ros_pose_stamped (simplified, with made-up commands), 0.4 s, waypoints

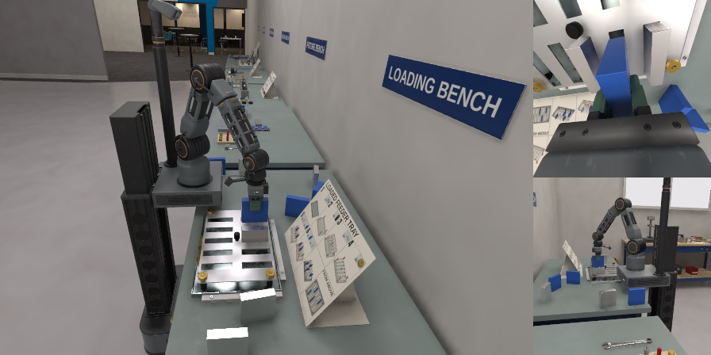R 309 -257 161, 0 0 -100, 2 100 0, 25. Base. Camera 213 -1177 779, 13 87 -47, 99 -12 4
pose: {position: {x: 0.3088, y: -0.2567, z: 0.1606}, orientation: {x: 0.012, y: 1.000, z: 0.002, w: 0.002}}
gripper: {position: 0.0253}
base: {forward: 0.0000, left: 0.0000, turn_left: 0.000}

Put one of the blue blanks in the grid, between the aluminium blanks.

pose: {position: {x: 0.3080, y: -0.2585, z: 0.1369}, orientation: {x: 0.015, y: 1.000, z: 0.000, w: 0.002}}
gripper: {position: 0.0003}
base: {forward: -0.0002, left: 0.0000, turn_left: 0.000}
